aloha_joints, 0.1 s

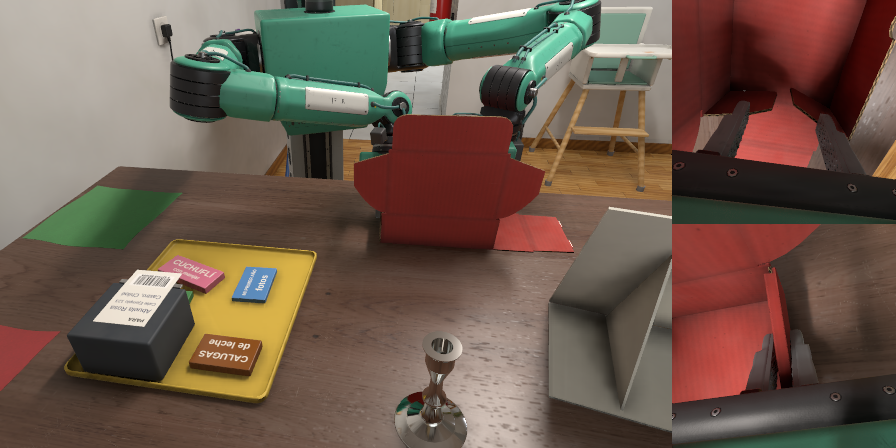R joints 96 10 -103 109 65 -93 123, 535 25 38, 48 -18 -86, -37 -93 -1, 13. L joints 107 43 -109 101 101 -80 -56, 594 216 82, 1 -1 -100, -93 36 -1, 65. Torso joints 454. Base. Camera 1264 -242 504, -82 18 -54, 23 97 -2
[1.869, 0.744, -1.901, 1.762, 1.760, -1.398, -0.975, 0.59, 1.680, 0.166, -1.798, 1.901, 1.140, -1.619, 2.146, 0.12, 0.454, 0.000, 0.000, 0.000]

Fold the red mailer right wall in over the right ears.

[1.859, 0.747, -1.907, 1.764, 1.753, -1.389, -0.976, 0.60, 1.681, 0.164, -1.801, 1.897, 1.144, -1.623, 2.140, 0.05, 0.453, 0.000, 0.000, 0.000]
